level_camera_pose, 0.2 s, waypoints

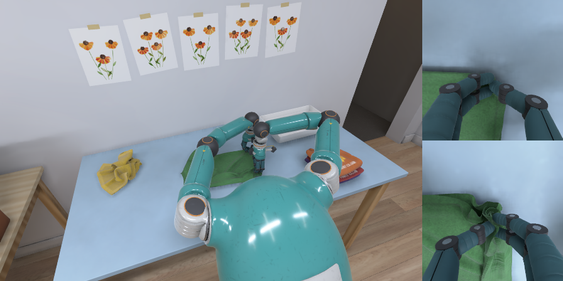R 180 801 804, -3 100 -2, 16 -2 -99, 0, tips 0 -5 141, 12 8 145, -12 7 145. L 172 819 982, 3 98 20, 98 -7 16, 0, tips 0 4 141, 12 -6 145, -12 -7 144. Base. Camera 843, -4 60 80, 100 6 0
R545700451497600498516498401000t500500500i500500500m500500500 L543705496503598520598493516000t500500500i500500500m500500500 B500500500

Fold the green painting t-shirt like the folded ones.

R545700456497600498516498401032t500481504i500516502m500517502 L543704496503598521598493517000t500478485i500520489m500520489
